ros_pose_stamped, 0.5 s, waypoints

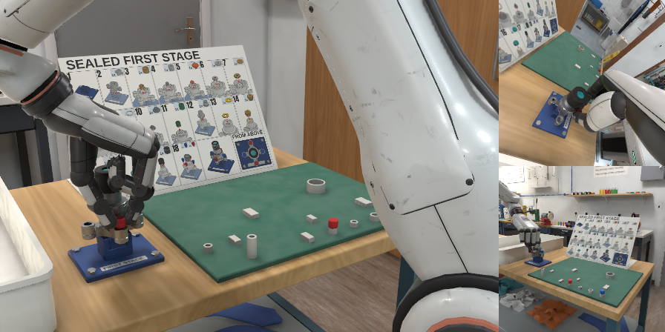R 585 54 88, 1 0 -100, -16 -99 0, 0, tips 22 52 176, 24 81 178, 9 64 89, -14 61 80, -31 59 72. Base. Camera -97 340 406, 75 -57 -32, -61 -79 0
pose: {position: {x: 0.5851, y: 0.0543, z: 0.0875}, orientation: {x: 0.997, y: -0.081, z: 0.003, w: 0.000}}
gripper: {position: 0.0000}
thumb: {thumb_x: 0.0217, thumb_y: 0.0521, thumb_z: 0.1756}
index: {index_x: 0.0237, index_y: 0.0812, index_z: 0.1781}
middle: {middle_x: 0.0094, middle_y: 0.0638, middle_z: 0.0894}
ring: {ring_x: -0.0141, ring_y: 0.0611, ring_z: 0.0798}
little: {little_x: -0.0310, little_y: 0.0590, little_z: 0.0723}
base: {forward: 0.0000, left: 0.0000, turn_left: 0.000}

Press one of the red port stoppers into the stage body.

pose: {position: {x: 0.5852, y: 0.0541, z: 0.0802}, orientation: {x: 0.997, y: -0.080, z: 0.002, w: 0.001}}
thumb: {thumb_x: 0.0267, thumb_y: 0.0830, thumb_z: 0.1631}
index: {index_x: 0.0291, index_y: 0.0501, index_z: 0.1639}
middle: {middle_x: 0.0093, middle_y: 0.0633, middle_z: 0.0899}
ring: {ring_x: -0.0144, ring_y: 0.0607, ring_z: 0.0799}
little: {little_x: -0.0303, little_y: 0.0586, little_z: 0.0729}
base: {forward: 0.0002, left: 0.0002, turn_left: 0.000}
